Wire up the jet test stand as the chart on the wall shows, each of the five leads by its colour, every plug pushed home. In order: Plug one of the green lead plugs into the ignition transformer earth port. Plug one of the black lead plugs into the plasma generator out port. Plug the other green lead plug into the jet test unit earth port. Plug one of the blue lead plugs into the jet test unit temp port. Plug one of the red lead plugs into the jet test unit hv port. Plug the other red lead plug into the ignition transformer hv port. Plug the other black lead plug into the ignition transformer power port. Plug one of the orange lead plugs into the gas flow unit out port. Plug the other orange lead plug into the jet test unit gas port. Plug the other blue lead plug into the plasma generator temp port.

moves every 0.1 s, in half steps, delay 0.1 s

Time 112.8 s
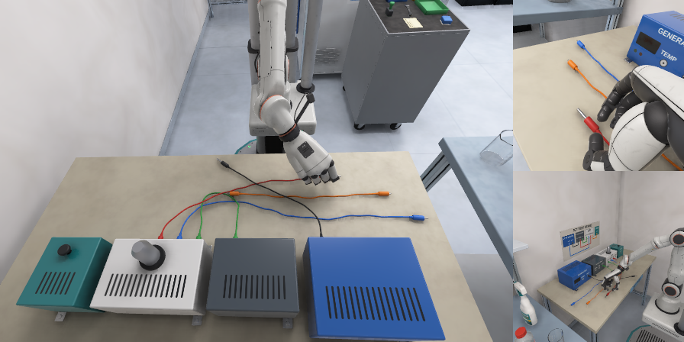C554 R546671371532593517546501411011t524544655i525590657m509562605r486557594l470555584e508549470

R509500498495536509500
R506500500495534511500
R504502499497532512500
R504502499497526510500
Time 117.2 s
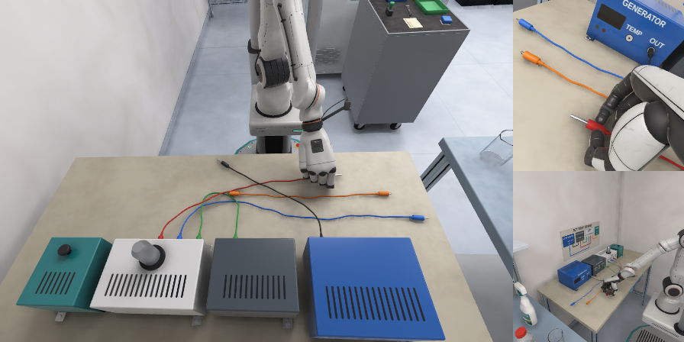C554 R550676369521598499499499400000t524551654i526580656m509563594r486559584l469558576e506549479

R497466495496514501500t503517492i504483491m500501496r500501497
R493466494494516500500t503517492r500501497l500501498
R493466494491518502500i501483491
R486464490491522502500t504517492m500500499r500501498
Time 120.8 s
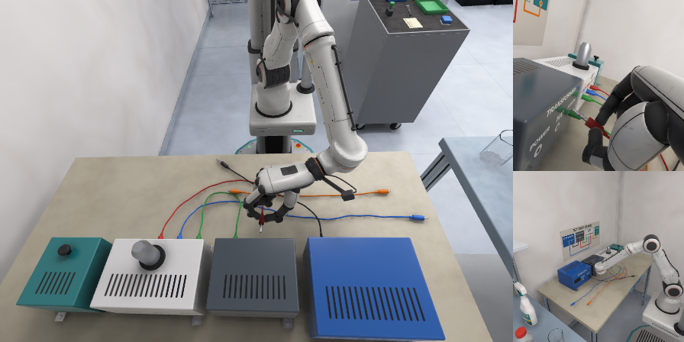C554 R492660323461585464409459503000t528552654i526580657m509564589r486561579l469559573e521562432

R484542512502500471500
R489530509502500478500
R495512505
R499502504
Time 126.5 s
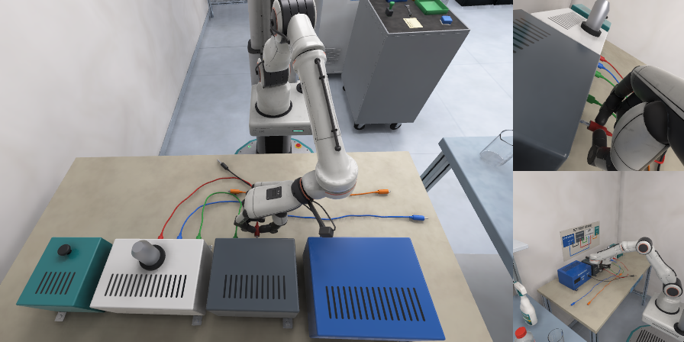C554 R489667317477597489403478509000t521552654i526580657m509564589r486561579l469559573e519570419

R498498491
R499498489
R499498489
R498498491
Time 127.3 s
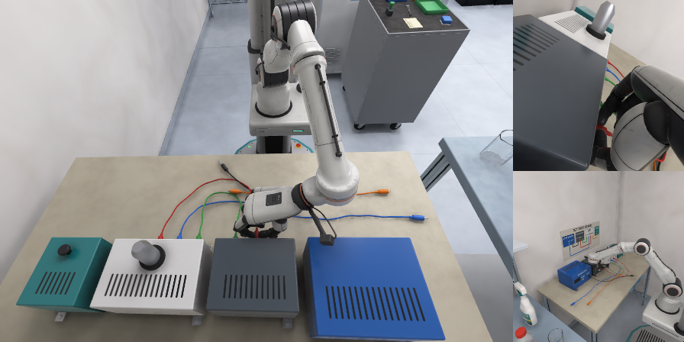C554 R489667314477597489403478509000t521553654i526580657m509564589r486561579l469559573e519572417

R500498500498498499500
R501498498489494501500
R501498496481490503500
R502500494474488505500
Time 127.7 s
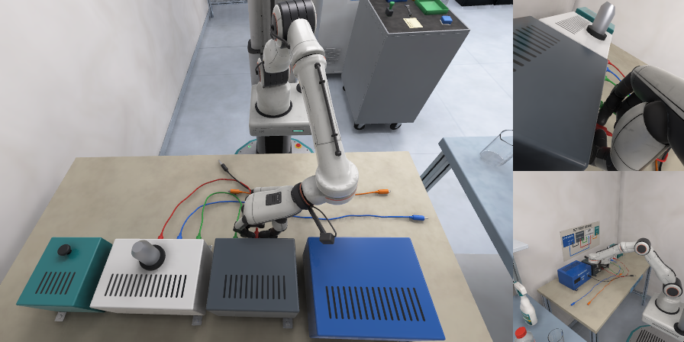C554 R489667313477596483403478508000t521553654i526580657m509564589r486561579l469559573e518570419

R502500492474486505500
R503498488478488504500
R503498482485492502500
R501498473
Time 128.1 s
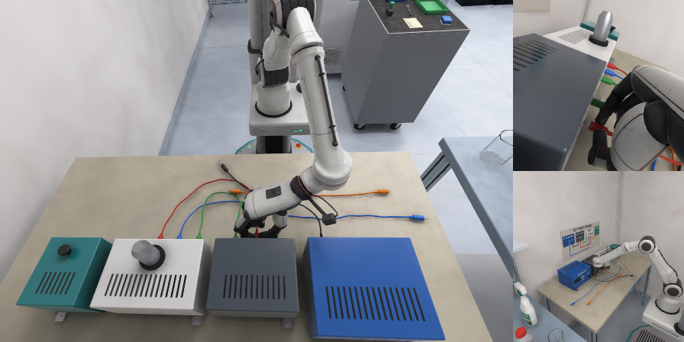C554 R489667311476591466403476504000t521553653i526580657m509564589r486561579l469559573e518566424

R500498471
R500500479
hold
hold
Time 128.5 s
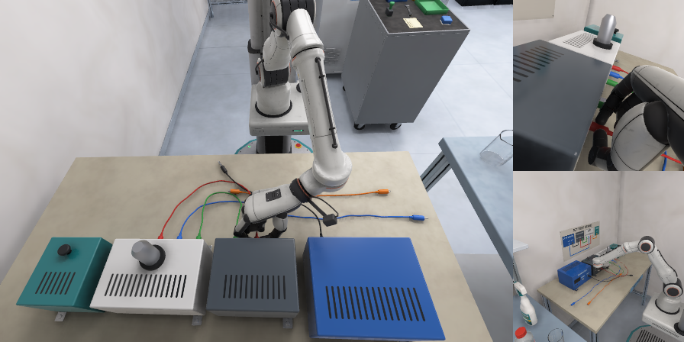C554 R489667308476590464403476504000t520553653i526580657m509564589r486561579l469559573e518567423

R501498498
R500500506
R500500506
hold
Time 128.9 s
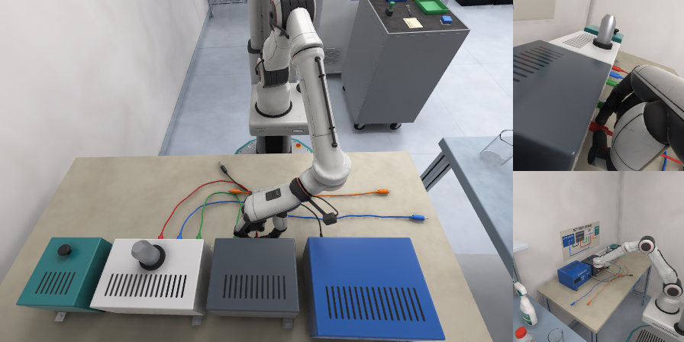C554 R489667309477590463403476503000t522553654i526580657m509564589r486561579l469559573e518566424

hold
Rt502508496i501491495
R499500502t500501500i500499500
R500500500t500499500i500501500
R500500500t500498500i500501500
Rt500498500i500502500
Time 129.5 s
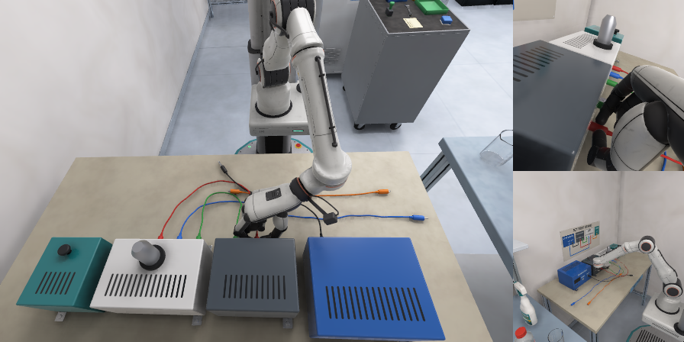C554 R489667309477590464403476503001t521551654i526583657m509564589r486561579l469559573e518567423

R499496504t500497500i500502500
R501480513500504500500t501494500i499507499m500499506r500500504l501498503
R500466523500510500500t502495500m500499508r500498505l501497505
R500470535499522498500t502497501i499504500m500500508r500497510l501498508
R501482542499532496500t502499501i500500501m500500508l501499506
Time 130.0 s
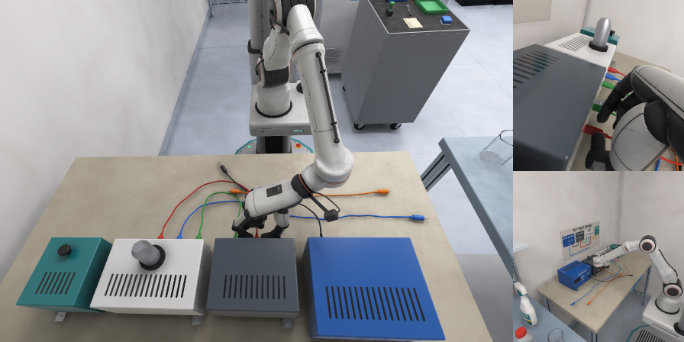C554 R489662312475590465403476508009t523545654i525589656m509563596r486559584l469556577e518565426

R502492544499538496500i500499500m500499507r500500505l501499505
R498498543501538496500r500500503l500500502
R494502542501538496500m500500503r500500503l500500503
R492500542499540498500
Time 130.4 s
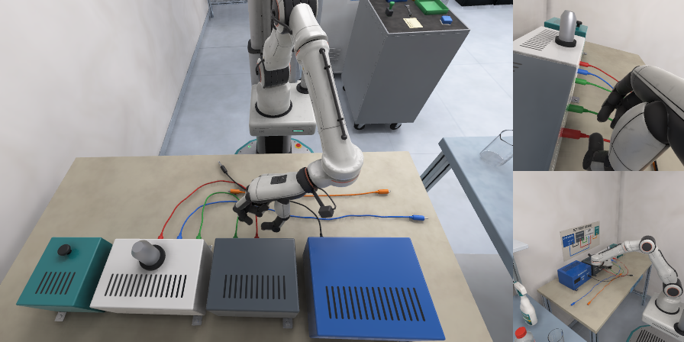C554 R489661321469591472408480534009t524545655i525589656m509562604r486558592l469556583e520567423

R490500541499538498500r500499502
R488502542499538496500
R484504541499538496500
R482504541499538498500
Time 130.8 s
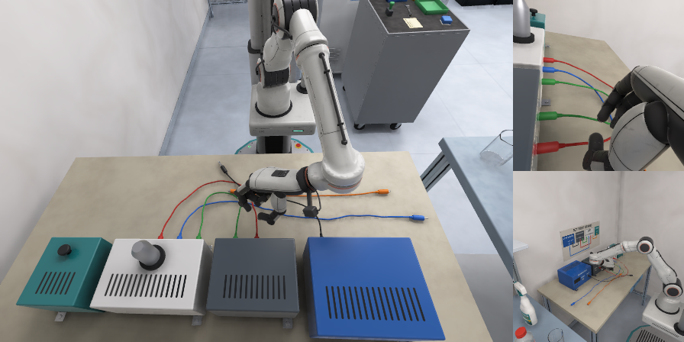C554 R487661331465591479421483559009t524545655i525589656m509562605r486557594l469556585e519569421

R483502539499538498500
R481504538499538498500
R479504538499540498500
R479504538499538498500
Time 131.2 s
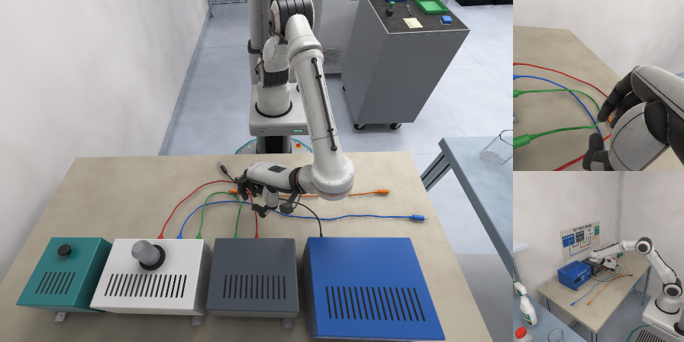C554 R483662339462592488441485579009t524545655i525589656m509562605r486557594l469556585e516571418

R479502538497538497500
R475504539497538497500
R476504535496536499500
R476504535498538499500
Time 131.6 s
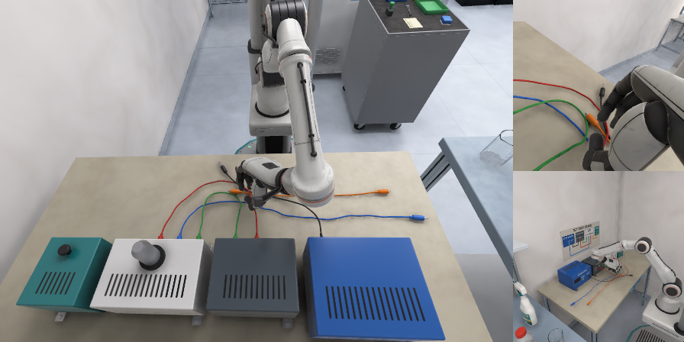C554 R479663347461592496465489593009t524545655i525589656m509562605r486557594l469556585e512571416

R475504537498538499500
R473504536496538499500
R474504534496536499500
R472504534496538499500
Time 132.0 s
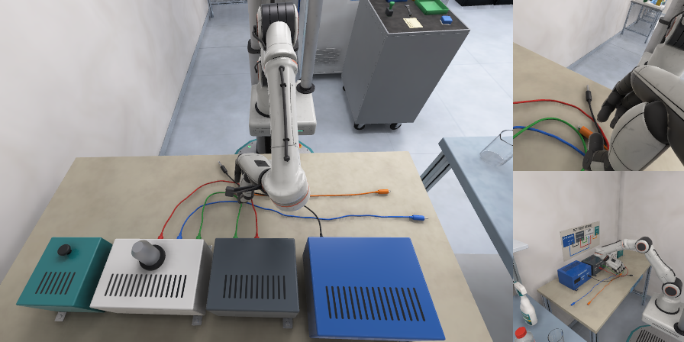C554 R473664355462592505493492599009t524545655i525589656m509562605r486557594l469556585e506572416

R474504534496538499500
R473504536496538499500
R473504536498536501500
R474504534498536501500
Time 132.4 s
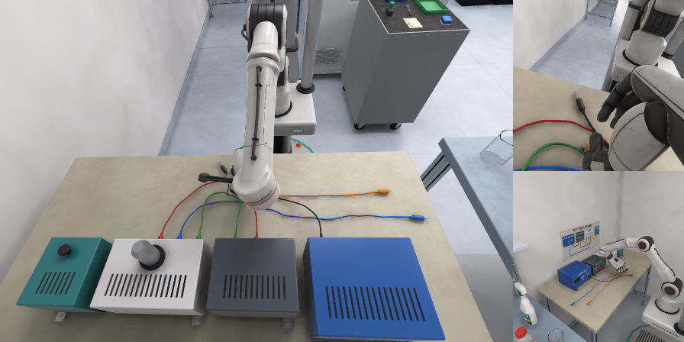C554 R468665363464593513521495598009t524545655i525589656m509562605r486557594l469556585e500571417

R474506534496536501500
R474508534496536501500
R474508534498536501500
R474510534498536501500
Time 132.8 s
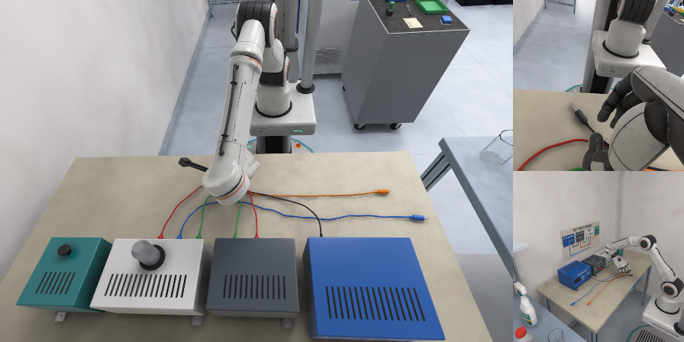C554 R462667370467592520547498588009t524545655i525589656m509562605r486557594l469556585e493571419

R479514529496528501500
R485516525498518501500
R492508514498508499500
hold
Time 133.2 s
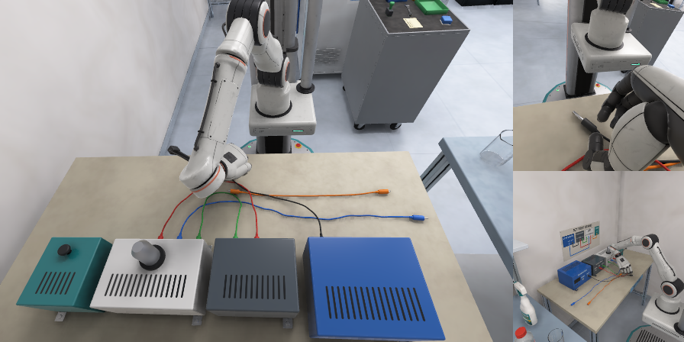C554 R458671376470592524563500578009t524545655i525589656m509562605r486557594l469556585e489570421

R499498502500500500500
hold
R501500502t500497500i500502500
R502504509493500494500
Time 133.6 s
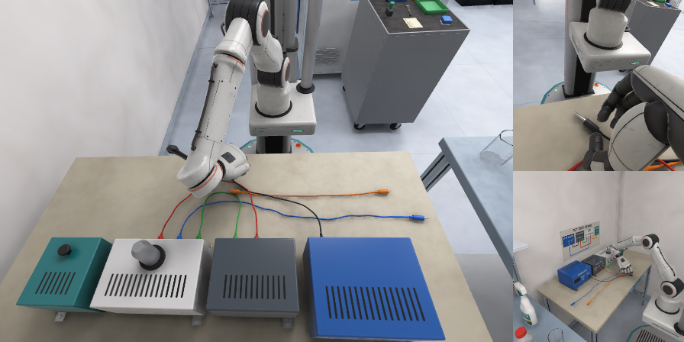C554 R458671376471593524563500578009t524545655i525589656m509562605r486557594l469556585e489570421

R502512515489500487500
R500518521485498481500
R500520523481498478500
R501518519485498481500
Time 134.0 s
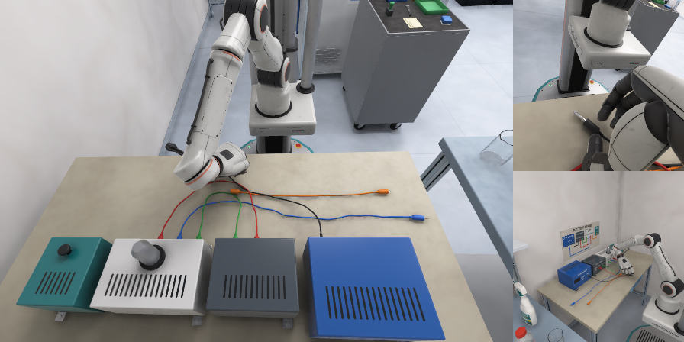C554 R459674379480597516562500578013t524542655i525591656m509562605r486557594l469556585e488566426

R500518515491498487500
R502520509495500495500
R501518504
R501510502
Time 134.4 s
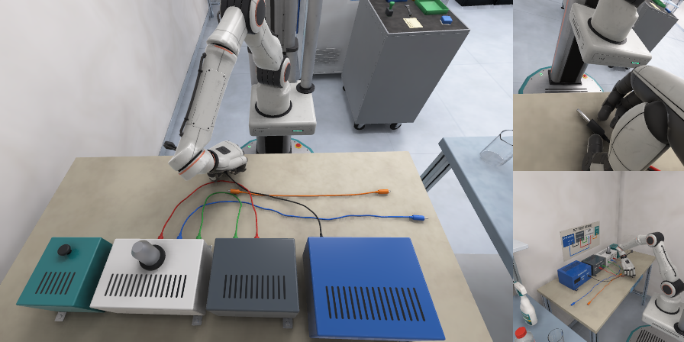C554 R459679381488599509562500578013t524542655i525591656m509562605r486557594l469556585e487566428

hold
hold
Rt500506501i500496501
hold
Ri500495500
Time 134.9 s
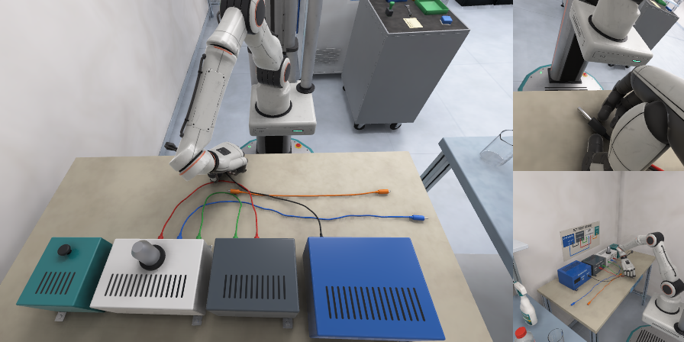C554 R459679381488599509562501578009t524545654i525589656m509562605r486557594l469556585e487566428

Ri501495500
Rt500501500i501495500
Rt500501500i501495500
Rt500499500i500500499r500500499
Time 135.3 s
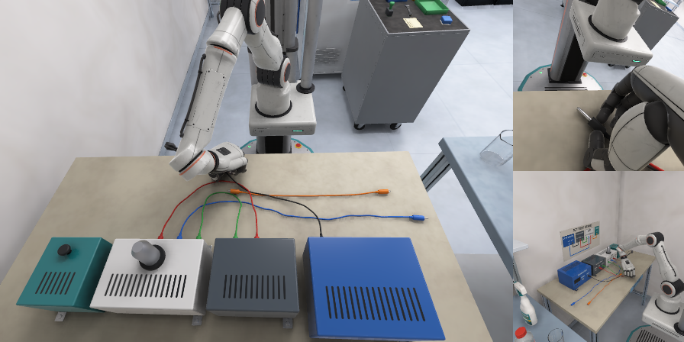C554 R459679381488599509562500578003t525548654i526583657m509562605r486557594l469556585e487566428

Rt500500499i500499499m500500496r500500496l501500497
Rl501501496
Rt500502500i500498500m500500495r500500496
R499500502507500506500m500500495r500500496l500501496
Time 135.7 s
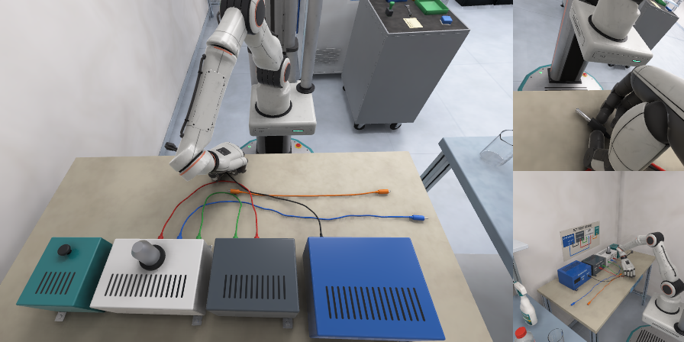C554 R459680381488599509562500578003t525548653i526583656m509562601r486557590l470556581e487566428

R502502501515500519500r500500496
R504504499523500529500t500502500i500498500m500500496r500501496l500501497
R502504499526500532500
R502500501520500524500
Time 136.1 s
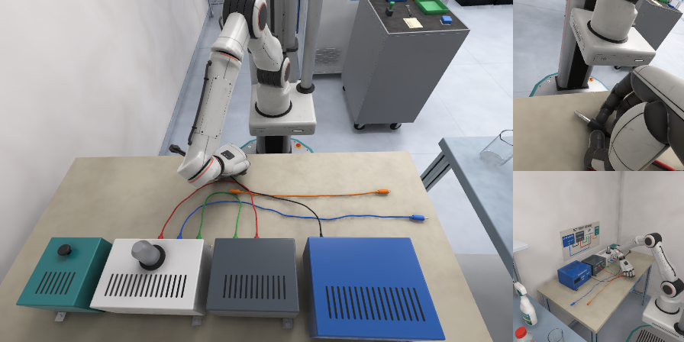C554 R459680381474594521562500578002t524549653i526582656m509562596r486557585l470558577e489570422

R499494502i500498499m500500499r499502498l500500499
R499490504
Rt501503499i501497499
hold
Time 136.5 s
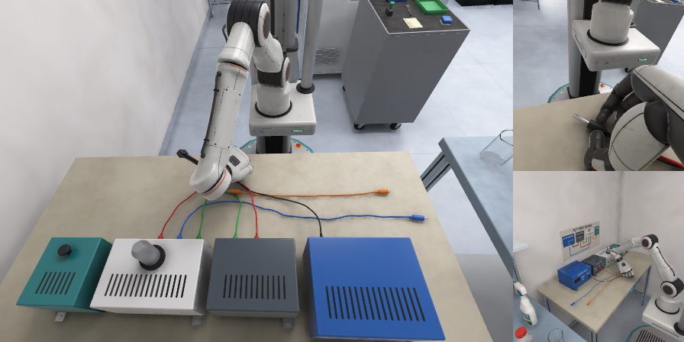C554 R458678382467590527562500578002t524549654i526582656m509562594r486559584l469558576e490570420

hold
R502480501502494501500t501507498i501494497r500500501
R502460499502486501500t502513495i502488494l501500500
R507450496501476498500t502518492i503483491m500501498r500501499l501500498
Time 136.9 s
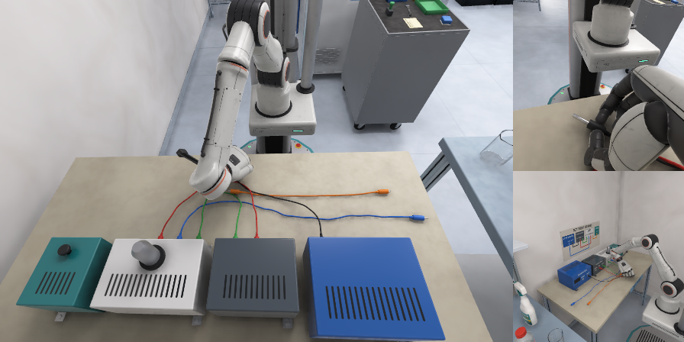C554 R459675381466590526559499580000t525550654i526581656m509562594r486559584l469558576e492569422

R513452491503468497500m500501497r500501497l501501497
R519454485505464497500t503518492i502483491m500501496r500501497l500501497
R522460479506464500500r500501497
R525470476506464500500
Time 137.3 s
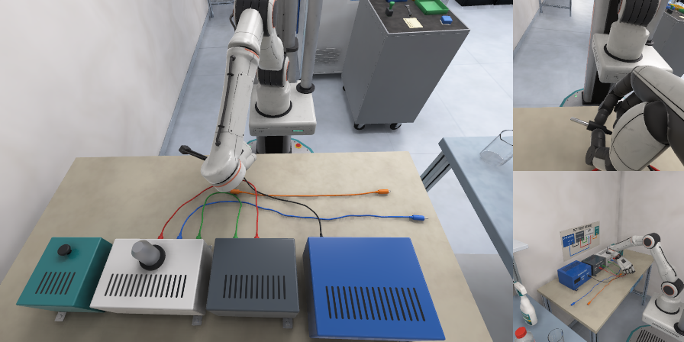C554 R461665378463591519538497592000t523551654i526580656m509564591r486560581l469559573e498565425

R528474473504464499500m500500499l500501499
R529478471504464499500
R532482469506464500500
R532488469506464500500
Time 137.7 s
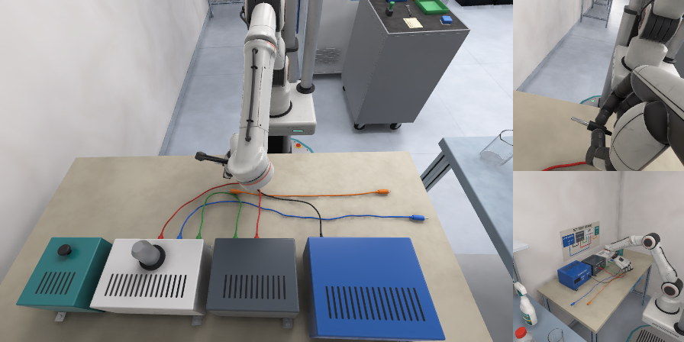C554 R467660371459591511511493599000t523551654i526580656m509564589r486561580l468560572e504565425

R532490469504464499500
R532492467504462499500
R534494468504464499500
R532496467504464501500
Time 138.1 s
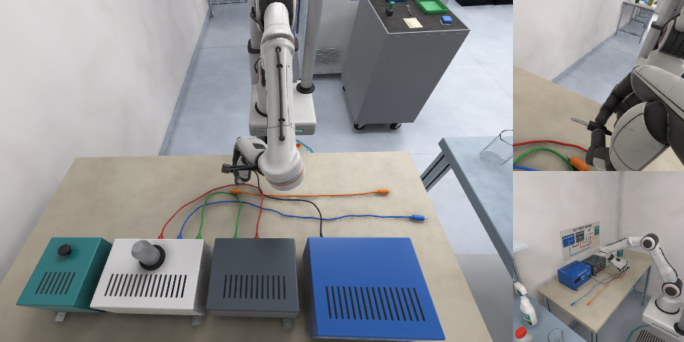C554 R474658363458591503484489598000t523552654i526580656m509564589r486561580l468560572e510565425

R532496467504462501500
R532498469504464501500
R532498467504464501500
R532498467504464501500
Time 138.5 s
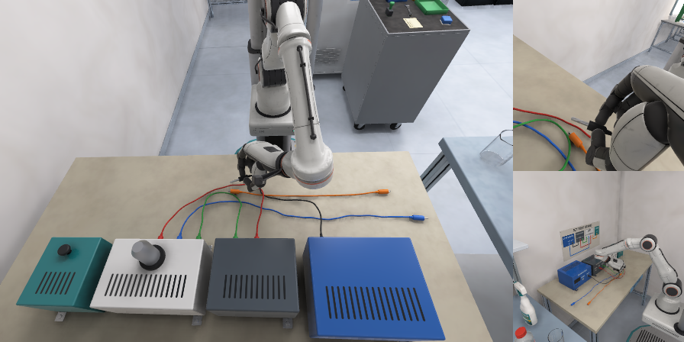C554 R482658355458590495458485589000t523552654i526580656m509564589r486561580l468560572e515565425

R532498467502464501500
R530498467502462501500
R530498469504462501500
R530500469504464501500t505518491r499501499
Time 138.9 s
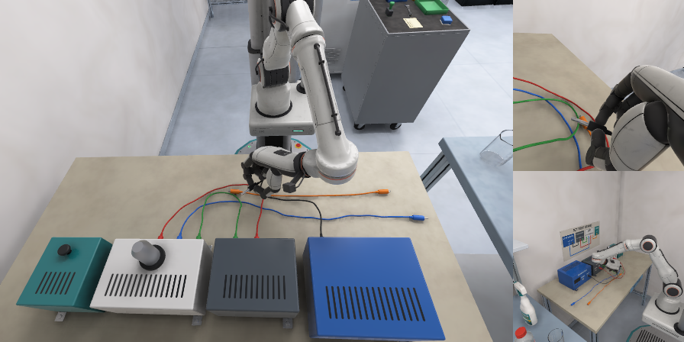C554 R489658347459590486435482573000t523552654i526580656m509564589r486561580l468560572e519564427

R530500467501464502500
R530500467501462502500
R528502468503464503500
R528502466501464502500
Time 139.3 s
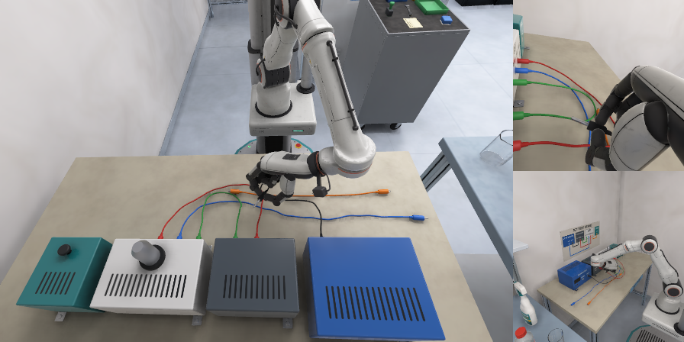C554 R496658339462590478418478552000t524552654i526580656m509564589r485561579l468560572e522564429

R526504466501462502500
R524506465501462502500
R522508465501464502500
R516516465501464504500
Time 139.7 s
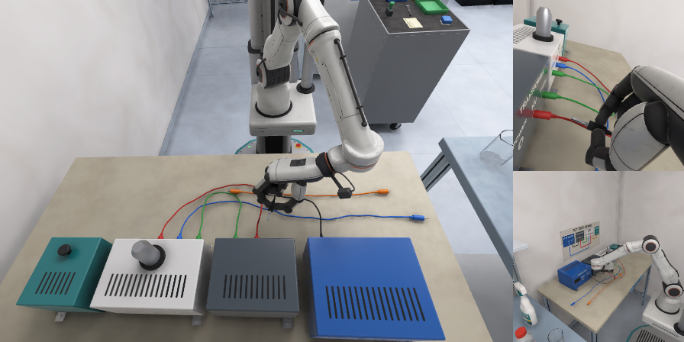C554 R502660330467590471407475527000t524552654i526580656m509564589r485561579l468560572e524563430

R507524467499464504500
R501530475499472502500
R498526485500482500500
R498516493
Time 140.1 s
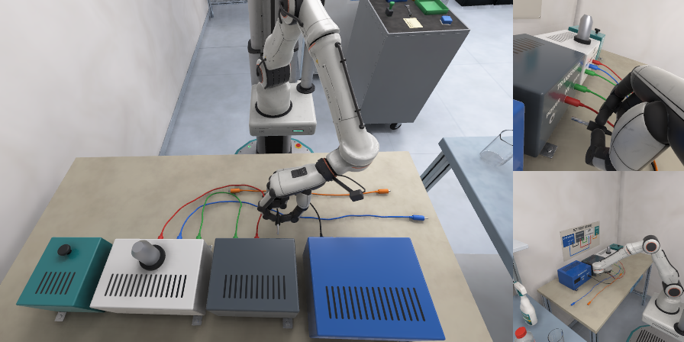C554 R504666323472589465404472505000t524552654i526580656m509564589r485561579l468560572e524563430

R498504501498498499500
hold
hold
hold
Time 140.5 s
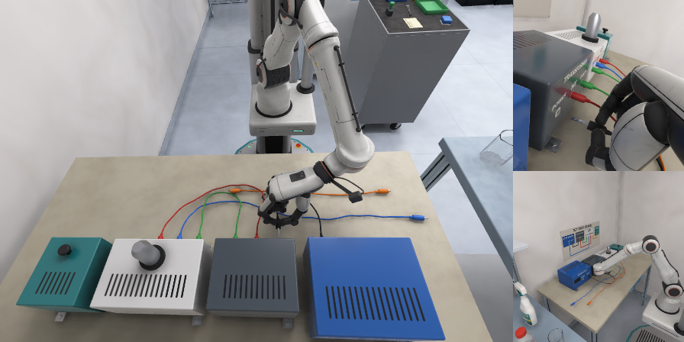C554 R504667323473589464404472503000t524552654i526580656m509564589r485561579l468560572e524563430

hold
Rt506518491i503484491
hold
hold
hold
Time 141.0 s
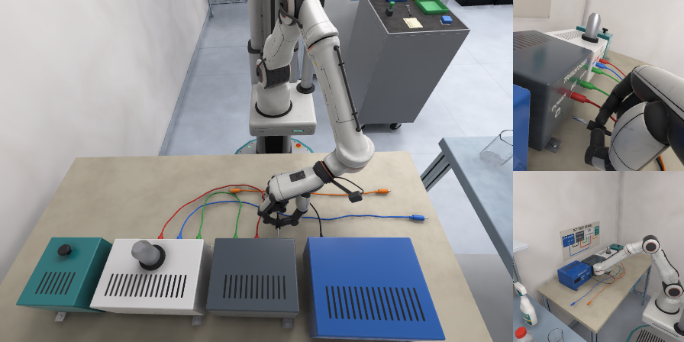C554 R504667323473589464404472503000t525552654i526580656m509564589r485561579l468560572e524563430

hold
hold
hold
hold
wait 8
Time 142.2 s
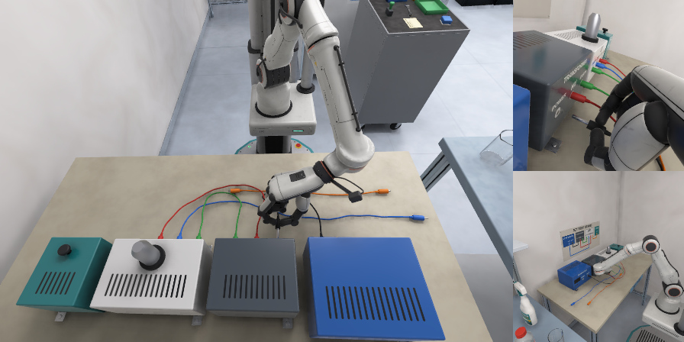C554 R504667323473589464404472503000t525551654i526580656m509564589r485561579l468560572e524563430

hold
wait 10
R497496489506496500500
R498494477513492499500
R499496475511494499500
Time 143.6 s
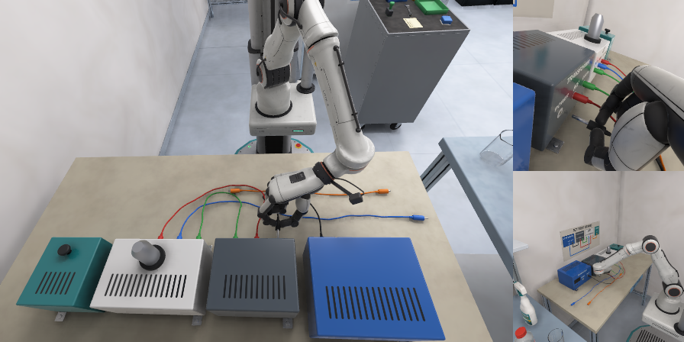C554 R504667320474591467404472499000t525552654i526580656m509564589r485561579l468560572e524564429

R499498481504498499500
R498498491
hold
hold
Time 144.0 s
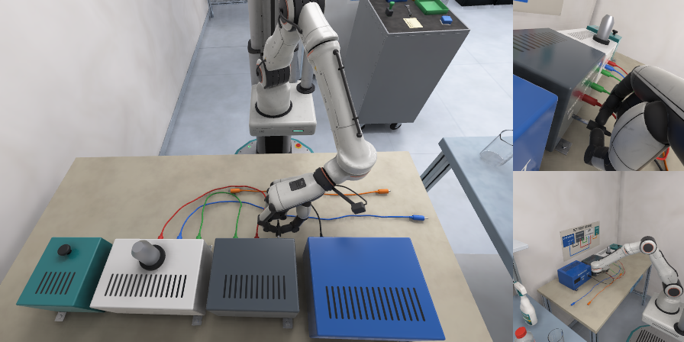C554 R504667317474592469404472497000t525552654i526580656m509564589r485561579l468560572e524565427

hold
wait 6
Rt503517492
hold
R498498501
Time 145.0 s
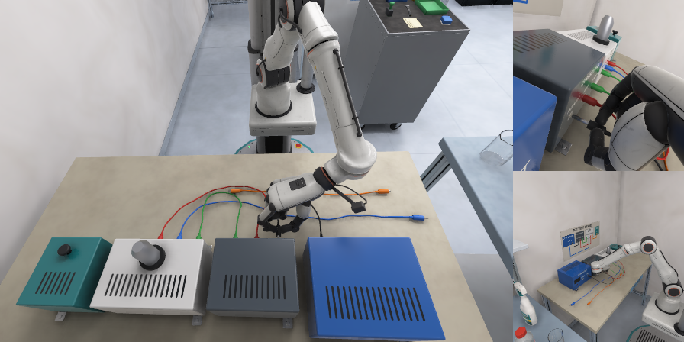C554 R504667317474592469404472497000t525551654i526580656m509564589r485561579l468560572e524565427

R498498499
R497500497
R498500493
R498498491
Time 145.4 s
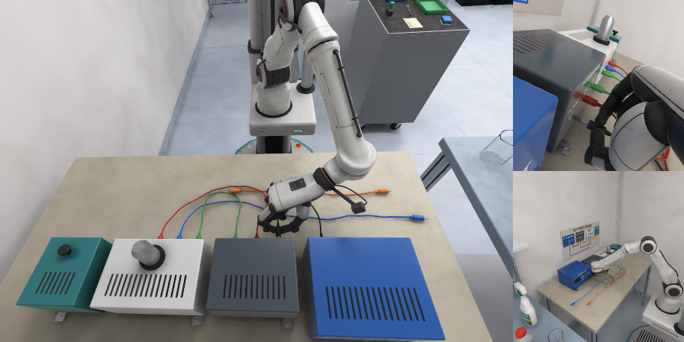C554 R504667317474592469404472497000t525552654i526580656m509564589r485561579l468560572e524566426

R498498491
R498498491
R499498489
R498498491
